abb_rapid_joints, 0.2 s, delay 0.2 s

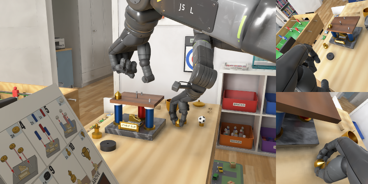R joints 110 55 -125 131 55 -96 144, 397 -303 768, -1 1 -100, 45 -89 -1, 17, tips 15 31 124, 23 62 125, 6 64 125, -10 40 62, -21 39 56. L joints 105 26 -76 76 105 -72 -7, 569 25 1000, -12 -7 -99, -49 87 0, 28, tips 16 -17 107, 16 -76 108, 6 -44 74, -10 -40 66, -21 -39 60. Torso joints 189. Base. Camera 596 604 1125, -4 -97 -25, -100 5 0
T_ROB_R: MoveAbsJ [109.8,54.8,-124.6,131.2,54.8,-95.9,143.6], vmax, fine, tool0;
T_ROB_R: g_MoveTo 17.1;
T_ROB_R: Set_thumb [15.4,30.9,124.1];
T_ROB_R: Set_index [23.3,62.3,125.2];
T_ROB_R: Set_middle [5.8,63.8,125.1];
T_ROB_R: Set_ring [-9.6,40.3,62.2];
T_ROB_R: Set_little [-20.6,39.3,56.1];
T_ROB_L: MoveAbsJ [105.1,26.0,-75.8,75.8,104.5,-72.0,-7.2], vmax, fine, tool0;
T_ROB_L: g_MoveTo 27.6;
T_ROB_L: Set_thumb [16.0,-17.2,107.0];
T_ROB_L: Set_index [16.1,-76.1,107.8];
T_ROB_L: Set_middle [6.3,-43.6,73.9];
T_ROB_L: Set_ring [-9.7,-39.9,66.1];
T_ROB_L: Set_little [-21.1,-38.8,59.5];
Set_torso [189.0];
Set_base [0.0,0.0,0.0];

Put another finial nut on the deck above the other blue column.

T_ROB_R: MoveAbsJ [120.2,57.4,-120.0,134.1,65.3,-101.1,138.0], vmax, fine, tool0;
T_ROB_R: g_MoveTo 2.2;
T_ROB_R: Set_thumb [16.4,46.9,119.1];
T_ROB_R: Set_index [22.3,54.3,123.2];
T_ROB_R: Set_middle [6.0,55.0,122.1];
T_ROB_R: Set_ring [-9.6,40.2,58.2];
T_ROB_R: Set_little [-20.4,38.9,53.2];
T_ROB_L: MoveAbsJ [105.6,26.0,-75.6,75.9,104.6,-72.3,-7.0], vmax, fine, tool0;
T_ROB_L: g_MoveTo 27.5;
T_ROB_L: Set_thumb [15.9,-17.4,107.0];
T_ROB_L: Set_index [16.0,-75.9,107.8];
T_ROB_L: Set_middle [6.3,-43.6,74.0];
T_ROB_L: Set_ring [-9.7,-39.8,66.1];
T_ROB_L: Set_little [-20.9,-38.7,59.6];
Set_torso [186.3];
